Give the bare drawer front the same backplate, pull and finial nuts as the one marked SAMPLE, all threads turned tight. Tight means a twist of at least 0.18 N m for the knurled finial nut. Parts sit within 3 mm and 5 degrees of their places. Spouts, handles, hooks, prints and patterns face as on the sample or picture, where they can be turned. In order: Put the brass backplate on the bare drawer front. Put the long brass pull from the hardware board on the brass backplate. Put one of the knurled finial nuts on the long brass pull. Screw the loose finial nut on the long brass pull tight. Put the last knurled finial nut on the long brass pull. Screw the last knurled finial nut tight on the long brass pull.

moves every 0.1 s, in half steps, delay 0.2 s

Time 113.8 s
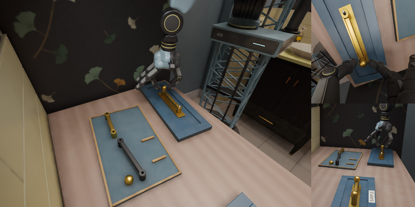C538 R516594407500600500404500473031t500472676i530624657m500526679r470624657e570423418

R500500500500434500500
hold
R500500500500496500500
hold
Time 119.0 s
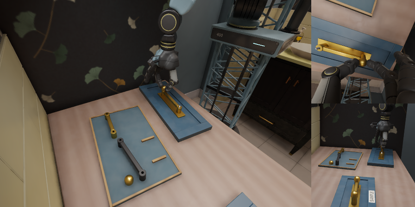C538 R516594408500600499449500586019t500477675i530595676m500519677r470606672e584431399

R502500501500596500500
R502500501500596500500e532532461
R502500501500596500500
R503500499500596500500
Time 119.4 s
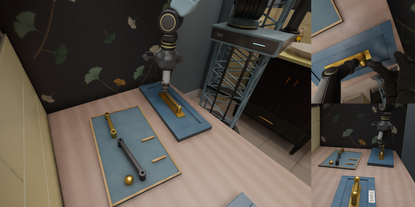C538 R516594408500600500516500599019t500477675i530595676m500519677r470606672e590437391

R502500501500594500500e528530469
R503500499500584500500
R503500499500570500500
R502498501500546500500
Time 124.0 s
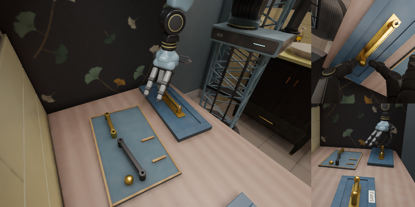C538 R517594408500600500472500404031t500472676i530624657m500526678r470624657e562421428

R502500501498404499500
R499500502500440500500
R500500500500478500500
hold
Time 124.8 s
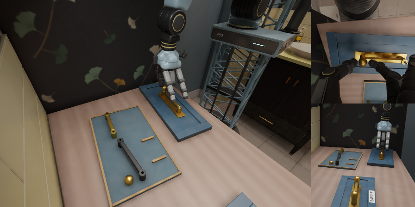C538 R517594408500600500544500410031t500472676i530624657m500526678r470624657e557420435

Rt500504500m500496500
R500500500500502500500
R500500500500504500500t500504500m500496500
R500500500500506500500t500504500m500496500
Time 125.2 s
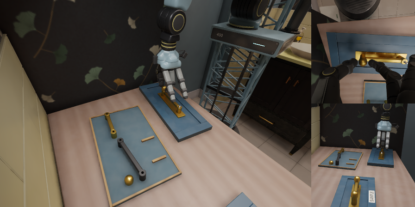C538 R517594408500600500544500410027t500474676i530624657m500524678r470624657e557420435

R500500500500516500500t500504500m500496500
R500500500500534500500t500501500m500499500
R501500498500566500500t500504498i500498502m500493497r500499501e520502470
R501502498500592500500t500508497i500494505m500486495r500495505
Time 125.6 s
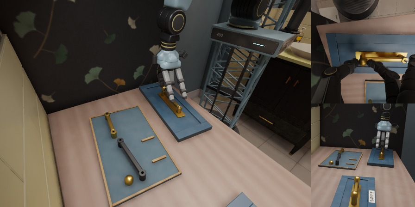C538 R516594408500600500536500407021t500476676i530624657m500521678r470624657e557420434

R499502497500606500500t500511496i500493506m500483493r500491507
R498500499500610500500i500492506m500485494r500492507
R500500500500610500500t500511496i500492506m500485494r500492506
R500500500500608500500i500492506r500492506
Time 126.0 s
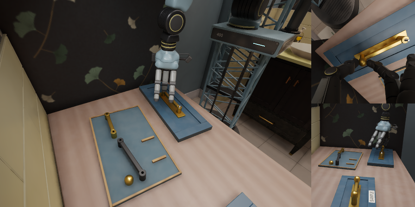C538 R516594408500600500473500404019t500477675i530619662m500519677r470618663e563421427

R498500499500608500500i500492505r500492505e538512450
R498500499500608500500i500492505r500492505
R498500499502608501500i500492505r500493504
R500500500502608501500i500492505r500493504
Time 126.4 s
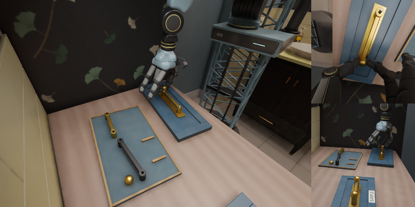C538 R516594408500600500413500450019t500477675i530608669m500519677r470608670e570423417

R500500500500608500500
R500500500500608500500r500495502
R499500502500606500500
R500500500502604501500r500497501e540524451
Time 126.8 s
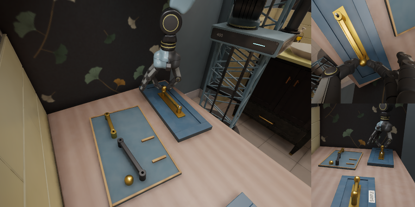C538 R516594408500600500403500524019t500477675i530600675m500519677r470601674e576427408

R500500500502604501500r500496502
R500500500502602501500
R499500502500602500500e534528457
R499500502500600500500
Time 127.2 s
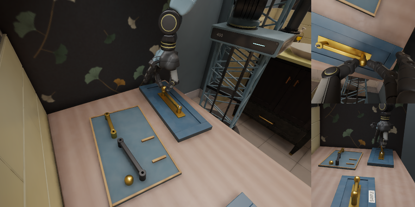C538 R516594408500600500445500583019t500477675i530599675m500519677r470596676e584432399

R499500502500598500500
R501500503502596501500
R501500503502588501500e529530466
R502500501502574501500
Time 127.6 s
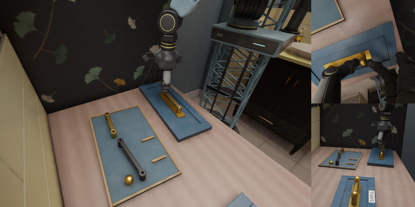C538 R516594408501600500503500600019t500477675i530599675m500519677r470594677e588436393

R501500503500552500500
R501500503500528500500
R499500502500508500500
hold
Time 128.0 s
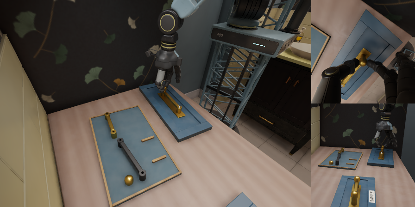C538 R517595408500600500555500583019t500477675i530599675m500519677r470594677e593441388

hold
hold
Rt500509497m500488496
Rt500503499m500495499
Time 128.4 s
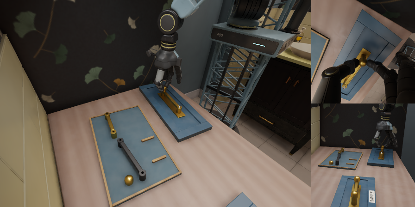C538 R517595408500600500556500583019t500477675i530599675m500519677r470594677e593441387

R501500503500498500500t500499500m500501500
R501500503500494500500
R500500500500484500500t500499500
R500500500500468500500m500501500e494494506
R500500500500442500500t500498500m500503500
R500500500500418500500t500497500m500504500
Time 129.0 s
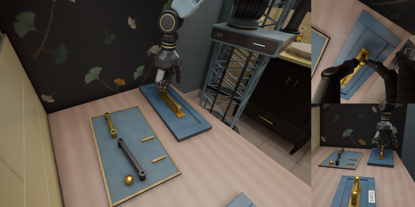C538 R517595408500600500550500587022t500475675i530599675m500521677r470594677e593440388

R500498500500406500500m500502500
R497498501500404500500i500506497m500502500r500507497e473474533
R498500499500404500500i500512492r500515492
R500500500500402500500i500517489m500502500r500517490
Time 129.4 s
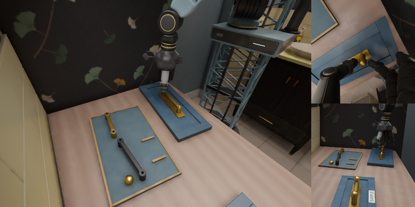C538 R516594408500600500495500600028t500472676i530600675m500524677r470595677e587435395

R500498500500402500500i500515489r500516490
R499498502500400500500i500511491r500515489
R498500499500396500500t500499500i500505496r500511491e465478540
R498500499501394498500i500507494
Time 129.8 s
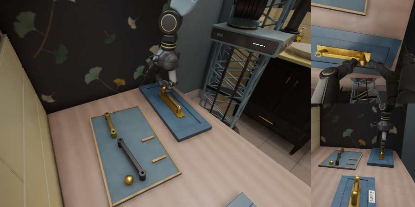C538 R516594408500600500433500574030t500472676i530617664m500526678r470615665e581429403

R501500498501392498500i500508493r500505496
R501500498498390499500i500505496
R500498500498388499500i500503497r500505496
R499498502500386500500
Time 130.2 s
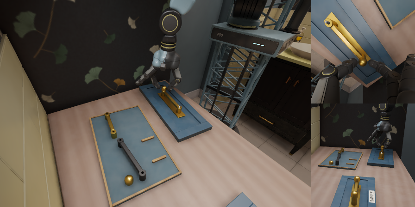C538 R516595408500600501400500507031t500471676i530623659m500526678r470621660e574425412

R501500498500386500500e469488542
R503500499500386500500
R501500503500386500500r500502498
R501498503500386500500
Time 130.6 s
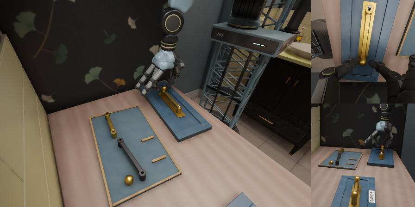C538 R516595407500600500426500433031t500471676i530624657m500526678r470623659e567422421

R500500500501386498500
R500500500501386498500
R500500500499386497500e469498542
R501500503498386499500
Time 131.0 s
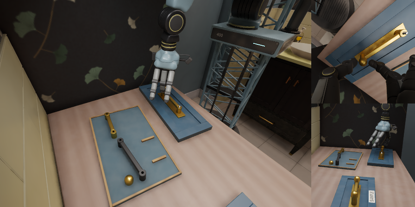C538 R516594408500600501498501400031t500471676i530625657m500526678r470623659e560421430

R501500503498386499500
R499500502500386500500
R499500502500386500500
R500500500500414500500
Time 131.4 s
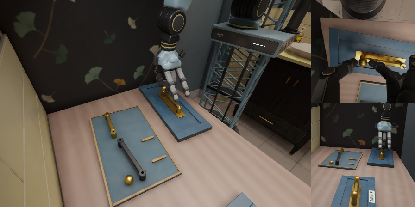C538 R516594408500600500571500430031t500471676i530625657m500526678r470623659e554420439

R500500500498458499500
hold
R500500500500500500500
hold
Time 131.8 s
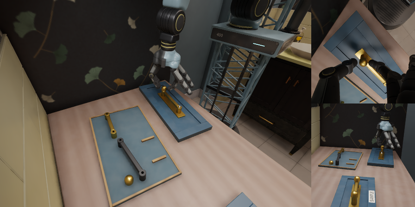C538 R516594408500600500596500472031t500471676i530625657m500526678r470623659e551421444

hold
R503500499500502500500t500502500m500499500r500502498
Rt500504500m500496500
R504500497500504500500t500504500
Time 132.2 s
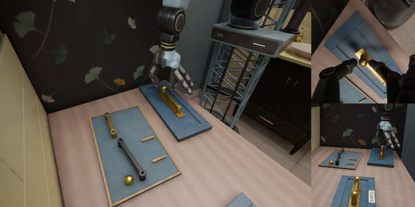C538 R516594408500600500596500472031t500471676i530625657m500526678r470623659e551421444

R503500499500506500500t500504500m500496500
R502500501500516500500t500499500m500496500
R500500500500532500500t500499500m500496500
R500500500500564500500m500496500
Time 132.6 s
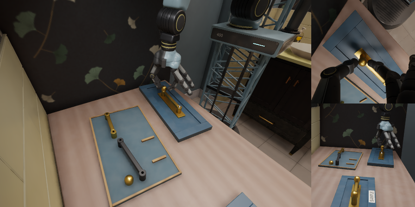C538 R517595408500600500595500469024t500474676i530625657m500522678r470622660e551421443

R500500500500592500500t500505499i500499501m500496499r500502498
R500500500500608500500t500509497i500493506m500490496r500498501e532498456
R501500498500610500500t500512496m500484493r500494505
R499500497500610500500i500492506r500493506
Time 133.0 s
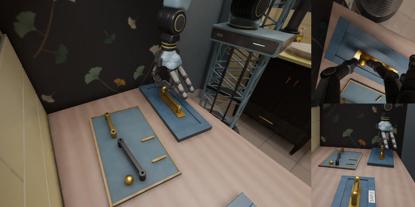C538 R517595408500600500569500427021t500475676i530624657m500519678r470621660e555420437

R498498499500610500500t500511497i500492506m500484494r500494504
R498498499500610500500i500492506r500495503
R500498500502610501500i500492505r500495503
R499498502502610501500i500492505r500493505
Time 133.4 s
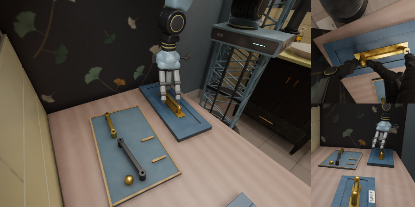C538 R517595408500600500497500400019t500476675i530614665m500519677r470611668e561421429

R499500502500610500500i500492505r500492505e535510451
R499500502500612500500i500492505r500496502
R499498502500612500500i500492504r500501499
R499500502500610500500r500499500
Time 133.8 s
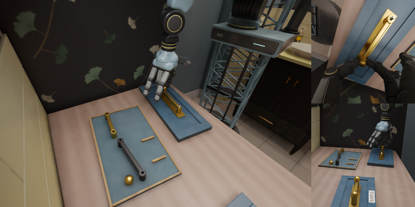C538 R517595407500600500427500431019t500477675i530604672m500519677r470603673e568423419

R501500503500610500500i500496502r500496502
R501498503500610500500i500496502
R501500503502610501500i500497501r500496502
R501500503502608501500e542526447
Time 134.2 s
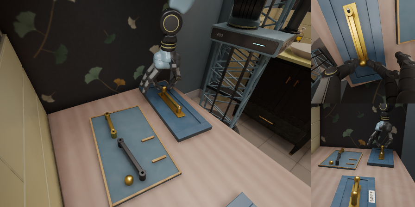C538 R516595407500600499400500503019t500477675i530597675m500519678r470601674e575426410

R502498501500606500500
R502500501500604500500r500497501
R502500501500602500500e536528453
R502500501500600500500
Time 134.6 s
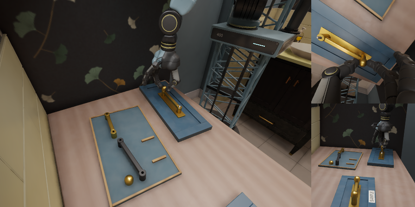C538 R516595408500600500423500564019t500477675i530594676m500519678r470598675e581429403

R502500501500598500500r500498500
R502500501500596500500
R502500501500596500500e534532461
R502500501502596501500
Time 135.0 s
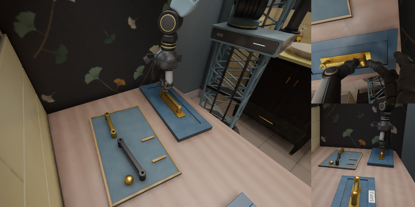C538 R516595408500600499493501600019t500477676i530594676m500519678r470594676e588436393

R503500499500594500500
R503500499500592500500
R502500501500584500500e523528474
R500500500500570500500
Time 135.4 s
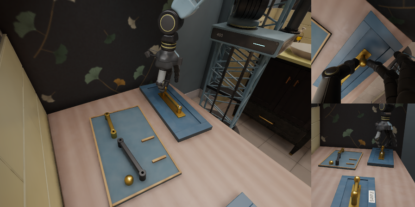C538 R517595408500600500556501583019t500477676i530594676m500519678r470594676e594442386

R501498498500544500500
R500498500500520500500
hold
hold
